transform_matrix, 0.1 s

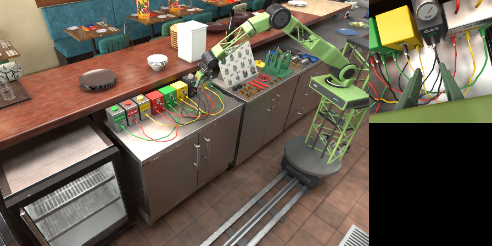R 1053 -244 1031, 16 -36 -92, -92 -40 0, 40. Base. Camera 1605 1233 1913, -22 -76 -61, -96 29 -1
matrix: 0.368 -0.916 0.156 1.053 -0.844 -0.400 -0.357 -0.244 0.389 0.000 -0.921 1.031; gripper: 0.040
base: 0.000 0.000 0.000

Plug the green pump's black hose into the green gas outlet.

matrix: 0.369 -0.917 0.153 1.049 -0.845 -0.399 -0.355 -0.194 0.387 0.002 -0.922 1.046
